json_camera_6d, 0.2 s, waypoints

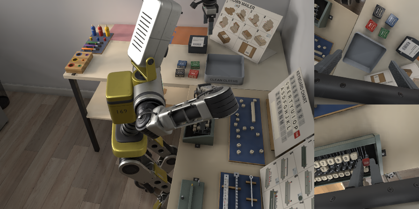R 208 96 1285, 7 72 69, -20 68 -70, 16. L 265 -408 1468, 7 72 69, -7 -68 73, 110. Base. Camera 1051, -7 -72 -69
{"right": {"position": [0.208, 0.096, 1.285], "rotation": [0.977, 0.090, -0.192, -0.201, 0.684, -0.701], "gripper": 0.016}, "left": {"position": [0.265, -0.408, 1.468], "rotation": [-0.995, 0.101, -0.007, -0.075, -0.684, 0.725], "gripper": 0.110}, "base": [0.000, 0.000, 0.000]}

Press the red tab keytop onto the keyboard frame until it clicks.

{"right": {"position": [0.207, 0.105, 1.294], "rotation": [0.977, 0.091, -0.192, -0.201, 0.684, -0.701], "gripper": 0.000}, "left": {"position": [0.265, -0.408, 1.468], "rotation": [-0.995, 0.101, -0.007, -0.075, -0.684, 0.725], "gripper": 0.110}, "base": [0.000, 0.000, 0.000]}
